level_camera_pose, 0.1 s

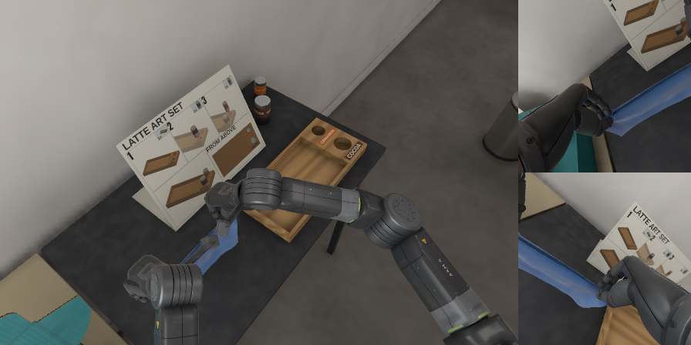R -79 786 466, 0 100 0, -80 0 60, 3, tips 15 35 125, 21 53 126, 4 53 126, -12 47 121, -27 49 110. L -202 788 301, 0 100 0, 80 0 -60, 1, tips 17 -37 124, 22 -54 126, 4 -51 125, -12 -47 122, -28 -49 110. Base. Camera 959, 1 79 61, 100 -1 0
R480697367500600500420500560003t500500500i500500500m500500500r500500500l500500500 L450697325500600500580500440001t500500500i500500500m500500500r500500500l500500500 B500500500

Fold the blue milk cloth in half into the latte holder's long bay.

R480696366500600500420500560000t501517494i499492497m500496498l500501500 L449697325500600500580500440000t499491497i499507498m500503498 B502492499
